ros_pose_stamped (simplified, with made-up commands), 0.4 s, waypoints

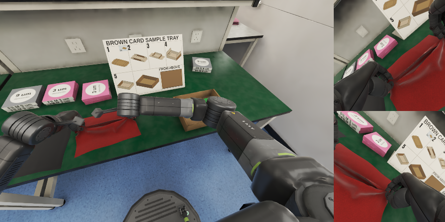R 526 19 46, 1 0 -100, 100 2 1, 0, tips 17 46 121, 21 60 125, 4 57 124, -12 55 122, -27 57 109. L 518 234 46, 3 0 -100, -100 7 -3, 0, tips 17 -46 122, 21 -59 126, 4 -54 124, -13 -51 122, -28 -53 110. Base. Head -17 43. Camera 148 -23 536, 59 -22 -78, -29 -95 5
right_pose: {position: {x: 0.5262, y: 0.0193, z: 0.0461}, orientation: {x: 0.699, y: 0.715, z: 0.003, w: 0.002}}
right_gripper: {position: 0.0000}
right_thumb: {thumb_x: 0.0171, thumb_y: 0.0465, thumb_z: 0.1207}
right_index: {index_x: 0.0209, index_y: 0.0601, index_z: 0.1249}
right_middle: {middle_x: 0.0045, middle_y: 0.0566, middle_z: 0.1239}
right_ring: {ring_x: -0.0123, ring_y: 0.0546, ring_z: 0.1216}
right_little: {little_x: -0.0271, little_y: 0.0567, little_z: 0.1094}
left_pose: {position: {x: 0.5181, y: 0.2344, z: 0.0456}, orientation: {x: -0.682, y: 0.731, z: -0.010, w: 0.009}}
left_gripper: {position: 0.0000}
left_thumb: {thumb_x: 0.0171, thumb_y: -0.0460, thumb_z: 0.1216}
left_index: {index_x: 0.0212, index_y: -0.0587, index_z: 0.1258}
left_middle: {middle_x: 0.0045, middle_y: -0.0535, middle_z: 0.1239}
left_ring: {ring_x: -0.0125, ring_y: -0.0514, ring_z: 0.1216}
left_little: {little_x: -0.0277, little_y: -0.0534, little_z: 0.1095}
base: {forward: 0.0000, left: 0.0000, turn_left: 0.000}
head: {pan: -0.301, tilt: 0.750}

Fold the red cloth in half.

right_pose: {position: {x: 0.5321, y: 0.0199, z: 0.0752}, orientation: {x: 0.696, y: 0.718, z: -0.002, w: 0.000}}
right_thumb: {thumb_x: 0.0187, thumb_y: 0.0669, thumb_z: 0.1098}
right_index: {index_x: 0.0200, index_y: 0.0439, index_z: 0.1187}
right_middle: {middle_x: 0.0043, middle_y: 0.0507, middle_z: 0.1211}
right_ring: {ring_x: -0.0123, ring_y: 0.0545, ring_z: 0.1216}
right_little: {little_x: -0.0279, little_y: 0.0576, little_z: 0.1094}
left_pose: {position: {x: 0.5239, y: 0.2344, z: 0.0737}, orientation: {x: -0.683, y: 0.731, z: -0.008, w: 0.004}}
left_thumb: {thumb_x: 0.0189, thumb_y: -0.0684, thumb_z: 0.1094}
left_index: {index_x: 0.0199, index_y: -0.0408, index_z: 0.1181}
left_middle: {middle_x: 0.0049, middle_y: -0.0480, middle_z: 0.1211}
left_ring: {ring_x: -0.0125, ring_y: -0.0522, ring_z: 0.1217}
left_little: {little_x: -0.0277, little_y: -0.0524, little_z: 0.1095}
head: {pan: -0.303, tilt: 0.750}
